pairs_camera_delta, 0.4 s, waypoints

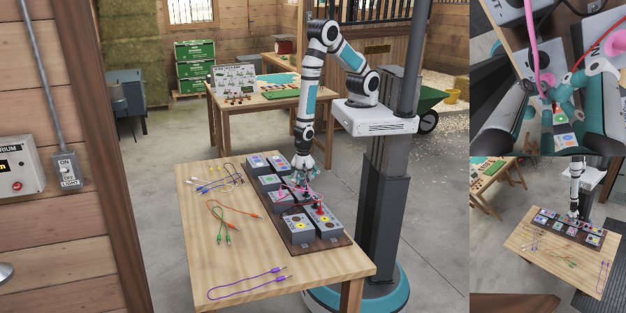R 310 122 1614, 6 90 42, -52 -33 78, 2, tips 0 -12 147, 26 -8 108, 5 6 146, -5 5 146, -26 -8 108. Base. Camera 891, -5 -91 -42

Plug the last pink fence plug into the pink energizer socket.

position x=-1 y=-2 z=-1 grip=-1 thumb thumb_x=+0 thumb_y=+11 thumb_z=-5 index index_x=+0 index_y=+0 index_z=+0 middle middle_x=-3 middle_y=-3 middle_z=-2 ring ring_x=+6 ring_y=-4 ring_z=-5 little little_x=+1 little_y=+0 little_z=+1 | base forward=+1 left=+0 turn_left=+0.0
